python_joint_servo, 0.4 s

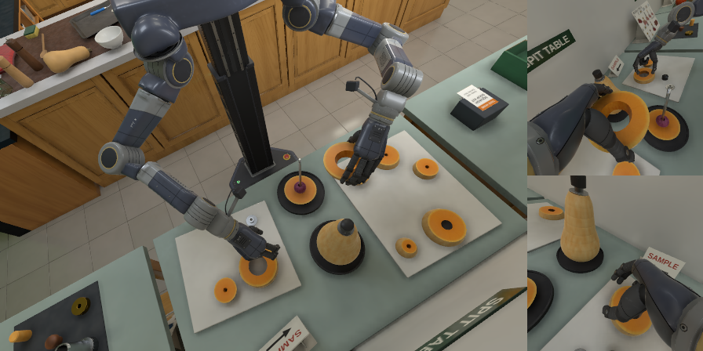R joints 63 63 -96 85 78 -41 11, 543 -196 108, -6 36 -93, 97 24 3, 54, tips 15 12 124, 23 81 126, 6 81 125, -10 40 66, -21 39 59. L joints 52 65 -73 95 87 -67 -1, 494 106 241, -17 -30 -94, -75 66 -8, 96, tips 15 21 119, 21 -115 119, 4 -113 122, -13 -109 120, -28 -105 102. Torso joints 636. Base. Camera 757 -199 866, -48 11 -87, 45 88 -14
right.servo_j([1.096, 1.098, -1.671, 1.489, 1.358, -0.710, 0.193])
right.gripper.move(0.054)
right.move_thumb(0.015, 0.012, 0.124)
right.move_index(0.023, 0.081, 0.126)
right.move_middle(0.006, 0.081, 0.125)
right.move_ring(-0.010, 0.040, 0.066)
right.move_little(-0.021, 0.039, 0.059)
left.servo_j([0.909, 1.138, -1.279, 1.663, 1.519, -1.169, -0.017])
left.gripper.move(0.096)
left.move_thumb(0.015, 0.021, 0.119)
left.move_index(0.021, -0.115, 0.119)
left.move_middle(0.004, -0.113, 0.122)
left.move_ring(-0.013, -0.109, 0.120)
left.move_little(-0.028, -0.105, 0.102)
torso.move(0.636)
base.move(0.000, 0.000, 0.000)

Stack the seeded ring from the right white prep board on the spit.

right.servo_j([1.133, 1.080, -1.677, 1.422, 1.139, -0.636, 0.431])
right.move_little(-0.021, 0.039, 0.060)
left.servo_j([0.782, 1.202, -1.269, 1.818, 1.496, -1.172, 0.191])
left.move_thumb(0.012, 0.012, 0.121)
left.move_index(0.021, -0.100, 0.125)
left.move_middle(0.004, -0.105, 0.123)
left.move_ring(-0.012, -0.103, 0.122)
